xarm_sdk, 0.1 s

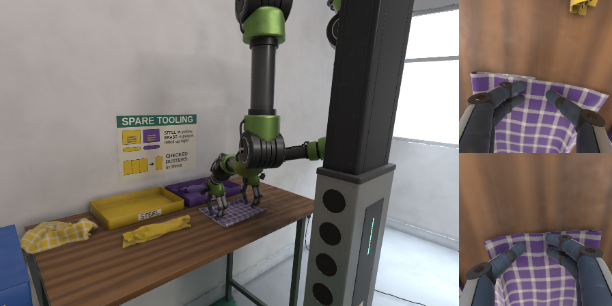R 390 -108 860, -3 0 -100, -100 0 3, 30, tips 0 -24 145, 12 23 146, -12 24 147. L 390 102 859, -4 -1 -100, 100 0 -4, 30, tips 0 24 145, 12 -23 146, -12 -23 146. Base. Camera -430 777 1344, 73 -66 -21, -66 -75 4
right.set_servo_cartesian([389.5, -107.5, 859.9, 178.1, 0.2, -90.0])
right.set_gripper_position(204)
right.move_thumb(0.0, -24.1, 145.4)
right.move_index(11.5, 23.1, 146.3)
right.move_middle(-11.5, 23.6, 146.6)
left.set_servo_cartesian([390.0, 101.6, 859.1, -177.8, 0.3, 90.0])
left.set_gripper_position(203)
left.move_thumb(0.0, 24.2, 145.3)
left.move_index(11.5, -23.0, 146.2)
left.move_middle(-11.5, -23.1, 146.5)
base.move(0.0, 0.0, 0.0)

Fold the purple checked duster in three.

right.set_servo_cartesian([389.3, -107.6, 856.8, 178.1, 0.2, -90.0])
right.set_gripper_position(205)
right.move_thumb(0.0, -24.1, 145.3)
right.move_index(11.5, 23.2, 146.3)
right.move_middle(-11.5, 23.3, 146.6)
left.set_servo_cartesian([390.1, 102.2, 856.6, -177.8, 0.3, 90.0])
left.move_thumb(0.0, 24.3, 145.3)
left.move_index(11.5, -23.1, 146.2)
left.move_middle(-11.5, -23.3, 146.4)
base.move(0.0, -0.1, 0.0)
